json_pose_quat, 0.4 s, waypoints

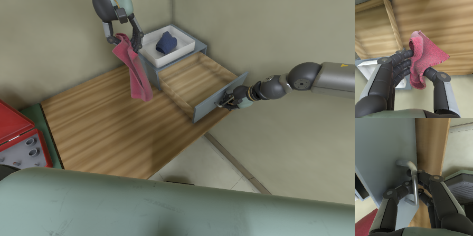R 564 -173 65, 38 39 -84, -59 -59 -55, 0, tips 0 0 142, 23 -5 142, 0 11 147, -23 -6 142. L 531 206 333, 7 -7 -100, -50 86 -9, 7, tips 0 13 145, 23 -10 147, 0 -12 146, -23 -11 147. Base. Camera 124 8 585, 52 6 -85, 11 -99 0
{"right": {"position": [0.564, -0.173, 0.065], "rotation": [0.265, -0.886, 0.364, -0.108], "gripper": 0.000, "thumb": [0.000, 0.000, 0.142], "index": [0.023, -0.005, 0.142], "middle": [0.000, 0.011, 0.147], "ring": [-0.023, -0.006, 0.142]}, "left": {"position": [0.531, 0.206, 0.333], "rotation": [0.023, -0.262, 0.964, -0.041], "gripper": 0.007, "thumb": [0.000, 0.013, 0.145], "index": [0.023, -0.010, 0.147], "middle": [0.000, -0.012, 0.146], "ring": [-0.023, -0.011, 0.147]}, "base": [0.000, 0.000, 0.000]}

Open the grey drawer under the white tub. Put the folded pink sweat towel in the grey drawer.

{"right": {"position": [0.564, -0.177, 0.068], "rotation": [0.265, -0.886, 0.366, -0.105], "gripper": 0.001, "thumb": [0.000, 0.023, 0.125], "index": [0.023, -0.009, 0.139], "middle": [0.000, -0.011, 0.137], "ring": [-0.023, -0.012, 0.139]}, "left": {"position": [0.530, 0.204, 0.333], "rotation": [0.024, -0.263, 0.964, -0.041], "gripper": 0.000, "thumb": [0.000, 0.003, 0.141], "index": [0.023, -0.010, 0.146], "middle": [0.000, 0.004, 0.139], "ring": [-0.023, -0.009, 0.146]}}
